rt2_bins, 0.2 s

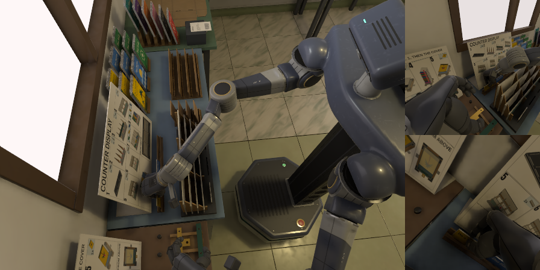R 657 100 824, -5 1 -100, 100 3 -5, 0, tips 15 39 124, 17 53 125, 6 44 70, -9 40 62, -21 40 55. L 531 308 1002, -13 -55 -83, -93 34 -9, 57, tips 15 -11 124, 24 -82 125, 6 -83 125, -10 -40 66, -22 -39 60. Base. Camera 499 375 1750, -4 -49 -87, -99 10 -1

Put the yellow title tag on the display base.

0 128 128 128 128 128 128 255 128 128 128 128 128 128 128 128 128 128 128 128 129 126 130 128 128 128 128 128 128 105 128 128 128 128 128 128 128 128 128 128 128 128 128 128 128 128 128 128
